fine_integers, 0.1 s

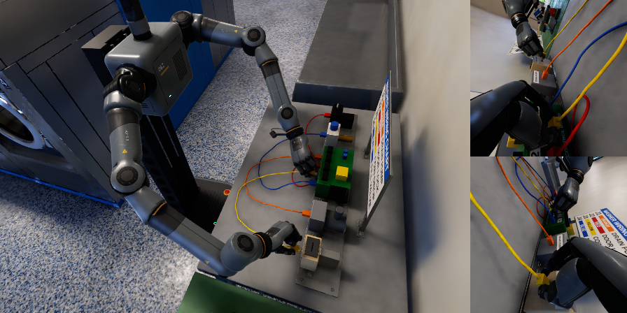R 651 -434 62, 58 1 -82, 21 96 16, 5, tips 17 31 123, 25 59 125, 6 45 64, -14 43 57. L 665 -139 60, 57 -7 -82, -11 98 -16, 4, tips 17 -32 124, 25 -61 125, 6 -45 63, -14 -43 56. Camera 674 -764 844, -29 61 -74, 95 30 -13
65135,-43351,6235,3360,25094,1229,472,1663,3098,12323,2461,5934,12470,560,4505,6356,-1355,4284,5660,66450,-13899,5990,-2025,25243,-1579,432,1697,-3211,12353,2472,-6050,12467,560,-4537,6310,-1360,-4311,5574

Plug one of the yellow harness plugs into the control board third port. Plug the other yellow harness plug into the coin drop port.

65470,-43424,6169,3359,25094,1210,0,1877,4091,12045,2357,4888,12149,560,4504,6369,-1357,4282,5671,66905,-13883,6107,-2034,25228,-1579,0,1943,-4255,12053,2365,-4978,12170,560,-4539,6301,-1358,-4314,5566
